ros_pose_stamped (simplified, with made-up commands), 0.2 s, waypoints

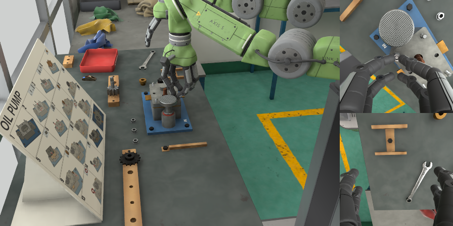R 445 -432 111, 0 0 -100, 100 1 0, 126, tips 18 -74 147, 18 74 146, -18 74 147, -18 -75 147. L 449 -76 94, 0 0 -100, 77 -64 0, 4, tips 18 11 146, 18 -10 146, -18 -10 146, -18 10 146. Base. Camera 584 834 606, -10 -84 -54, -99 12 -2
right_pose: {position: {x: 0.4446, y: -0.4324, z: 0.1108}, orientation: {x: -0.704, y: -0.710, z: 0.001, w: 0.001}}
right_gripper: {position: 0.1261}
right_thumb: {thumb_x: 0.0184, thumb_y: -0.0741, thumb_z: 0.1468}
right_index: {index_x: 0.0184, index_y: 0.0739, index_z: 0.1465}
right_middle: {middle_x: -0.0184, middle_y: 0.0736, middle_z: 0.1466}
right_ring: {ring_x: -0.0184, ring_y: -0.0745, ring_z: 0.1468}
left_pose: {position: {x: 0.4488, y: -0.0760, z: 0.0938}, orientation: {x: 0.906, y: 0.422, z: 0.001, w: 0.001}}
left_gripper: {position: 0.0042}
left_thumb: {thumb_x: 0.0183, thumb_y: 0.0106, thumb_z: 0.1463}
left_index: {index_x: 0.0184, index_y: -0.0096, index_z: 0.1461}
left_middle: {middle_x: -0.0184, middle_y: -0.0098, middle_z: 0.1459}
left_ring: {ring_x: -0.0184, ring_y: 0.0098, ring_z: 0.1461}
base: {forward: 0.0000, left: 0.0000, turn_left: 0.000}

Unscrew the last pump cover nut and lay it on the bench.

right_pose: {position: {x: 0.4445, y: -0.4324, z: 0.1109}, orientation: {x: -0.704, y: -0.710, z: 0.001, w: 0.001}}
right_thumb: {thumb_x: 0.0184, thumb_y: -0.0743, thumb_z: 0.1460}
right_index: {index_x: 0.0184, index_y: 0.0735, index_z: 0.1467}
right_middle: {middle_x: -0.0184, middle_y: 0.0745, middle_z: 0.1469}
right_ring: {ring_x: -0.0184, ring_y: -0.0744, ring_z: 0.1469}
left_pose: {position: {x: 0.4443, y: -0.0698, z: 0.0931}, orientation: {x: 0.977, y: 0.212, z: 0.001, w: 0.000}}
left_gripper: {position: 0.0000}
left_thumb: {thumb_x: 0.0183, thumb_y: 0.0070, thumb_z: 0.1470}
left_index: {index_x: 0.0184, index_y: -0.0073, index_z: 0.1467}
left_middle: {middle_x: -0.0184, middle_y: -0.0075, middle_z: 0.1467}
left_ring: {ring_x: -0.0184, ring_y: 0.0066, ring_z: 0.1469}
base: {forward: 0.0001, left: 0.0001, turn_left: 0.000}
